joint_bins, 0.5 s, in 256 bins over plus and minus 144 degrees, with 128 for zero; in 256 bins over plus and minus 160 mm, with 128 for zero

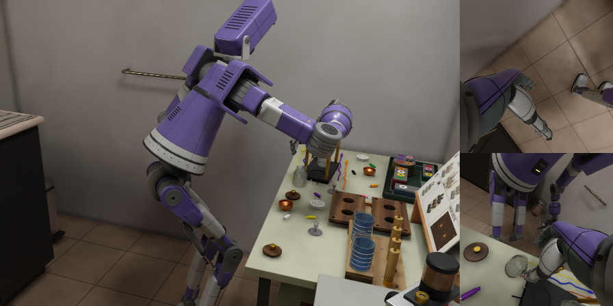R joints 84 53 -60 111 108 -91 -77, 371 -152 901, 0 1 -100, -66 75 1, 65, tips 15 7 125, 23 87 126, 6 87 125, -10 40 66. L joints -5 24 13 63 43 -59 19, 17 366 485, -53 -61 -59, -30 -52 80, 96, tips 15 12 123, 21 -106 124, 4 -106 125, -13 -107 122. Torso joints 406. Base. Camera -553 -1482 1512, 38 85 -37, 92 -39 5

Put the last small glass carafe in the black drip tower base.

126 128 127 127 126 129 126 175 128 128 128 128 128 128 128 128 128 128 128 128 128 128 128 128 128 128 128 255 128 128 128 128 128 128 128 128 128 128 128 128 128 128 128 128
